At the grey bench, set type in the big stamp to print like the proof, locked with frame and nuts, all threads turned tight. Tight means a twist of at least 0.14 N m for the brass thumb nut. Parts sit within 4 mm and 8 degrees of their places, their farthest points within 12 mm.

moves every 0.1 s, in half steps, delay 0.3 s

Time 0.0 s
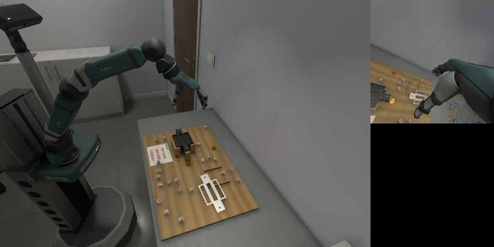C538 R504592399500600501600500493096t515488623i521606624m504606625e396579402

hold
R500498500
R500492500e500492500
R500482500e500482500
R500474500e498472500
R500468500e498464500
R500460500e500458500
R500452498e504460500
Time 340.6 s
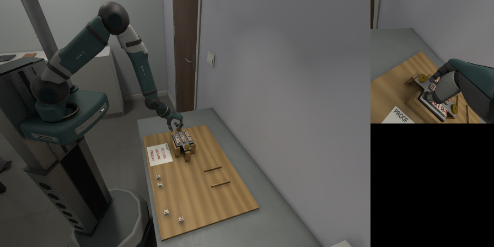C538 R488660444500600500593500537018t515524625i515570626m506543574e441523421

Rt500496501i500506501
Rt500486502i499517502
Rt500473501i500525501
Rt500470498i500529497
Rt500477496i501520496
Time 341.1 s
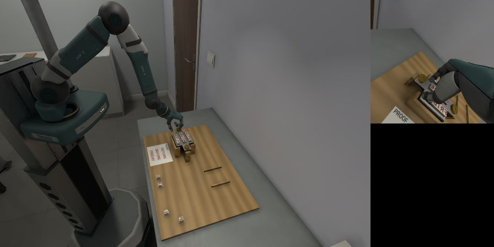C538 R488660444500600500593500537022t515522625i515573626m506544574e441523421

hold
hold
Ri500503499
hold
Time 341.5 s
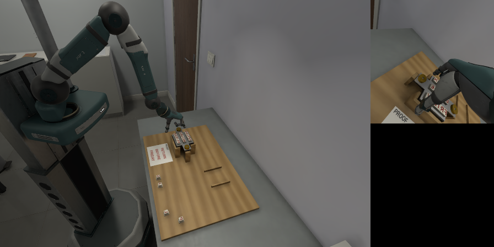C538 R488660444500600500593500537069t515490623i515603625m506544574e441523421

R503500508496492498500t500515502i499488501
R508502525487474493500t500517499i499488501
R510502537481464492500t500516497i500488500
R509502535483468492500t500511491i500489490
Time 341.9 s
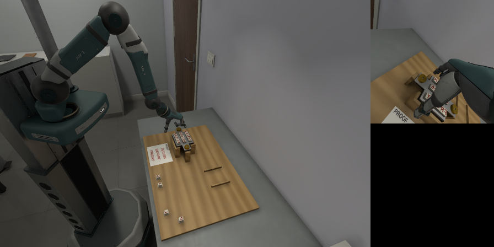C538 R488660445501600499592500539068t515490623i515602625m506544574e441523422

R508504523489478493500t501512484i501488484
R511510509t501510486i501489484
R510512503t501511490i501491490
Rt500503497i501496497
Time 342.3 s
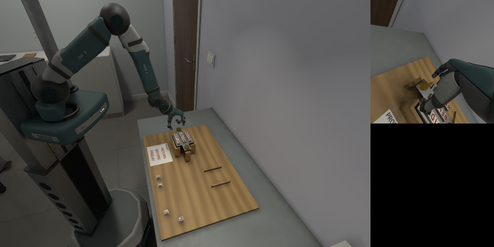C538 R491661451508599488581500559038t516511616i515582617m506544574e440525425

Rt500505499i500497499
Rt500501500
Rt500506499i501494498m500500498
Rt500499500i500498500m500500499
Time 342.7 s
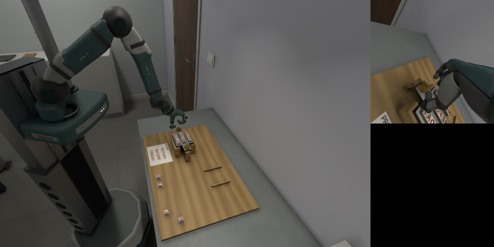C538 R492663451509599488581500559025t516519607i516575608m506544574e442526426

Rt500505498i501493498m500500498
R500504498t500499500i500499500m500500501
R500510498502502500500t501504499i501495499m500500499
R500516498t500498501i499503502m500500502
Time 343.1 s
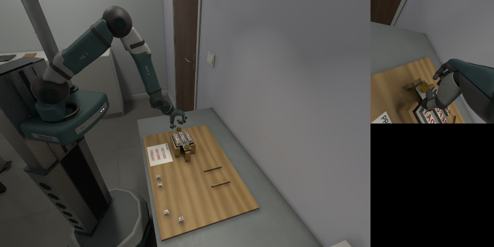C538 R492662451509599488581500559020t516522606i517571607m506544573e442526426

R502518500502502502500m500500501
R502518500i499504501
R500518498500502500500
R500516498502502500500
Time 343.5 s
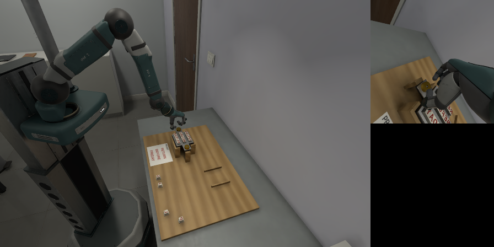C538 R492665451508599489582500558019t516523606i517570608m506543574e443529427

R500512500
R500508500
hold
hold
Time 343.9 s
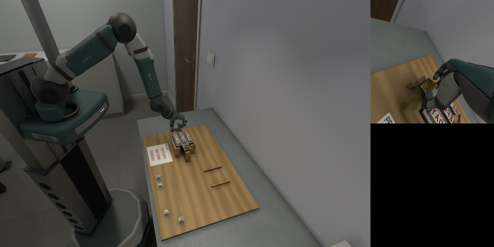C538 R492669451508599489582500557021t516522606i517572608m506543574e445531427

Rt501505500i501495500
Rt501512500i501488500
hold
Ri501490500
Rt500502497i501495496m500500499
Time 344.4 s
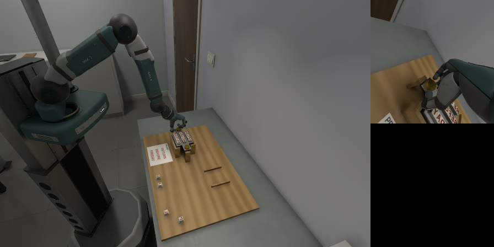C538 R492669451508599489582500557018t517524606i517570608m506543574e445532427

Rt501510493i503487491m500500497
R500502500500502502500t502518489i504481486
R500500498507512505500t502518491i504482488m500500497
R500500498515524509500t502521490i504478487m500500497
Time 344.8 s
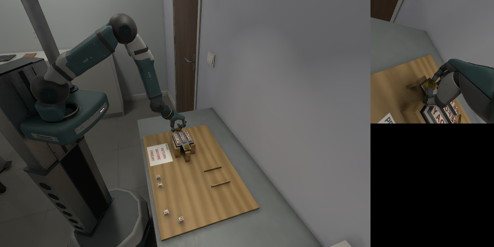C538 R492669451508599489582500557011t517528607i517565609m506543574e445532427

R500500498519530510500m500500497
R500500496519530508500m500500497
R500500496519530508500
R500502496521530508500m500500497
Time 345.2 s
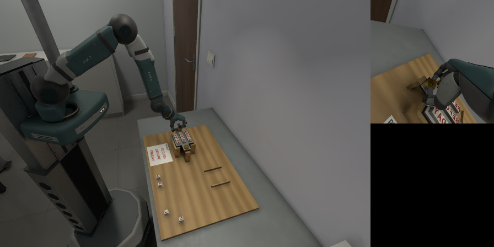C538 R492669451502600496588500547011t518529606i518565608m506544570e445532427

R500502498521530506500
R500502498522530504500
R500502498522530504500m500501497
R498502496524530502500
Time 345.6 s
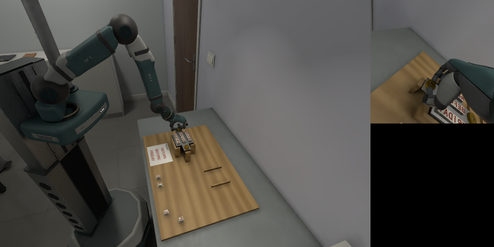C538 R492669451497599510596500526011t518528607i517564608m506544566e446532426

R498504496524528500500
R498504498522526500500
R498504498520522500500
R498504498516518500500
